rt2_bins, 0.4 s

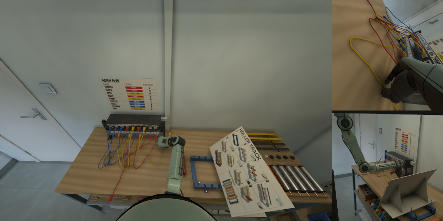R 663 18 20, 43 -10 -90, 23 97 0, 4, tips 19 40 148, 21 74 150, 8 53 90, -14 48 80. Base. Head 0 41. Camera 113 0 902, 75 0 -66, 0 -100 0

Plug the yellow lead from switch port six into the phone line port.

0 115 130 129 128 128 128 255 128 132 128 129 123 128 128 128 128 128 128 128 128 128 128 128 128
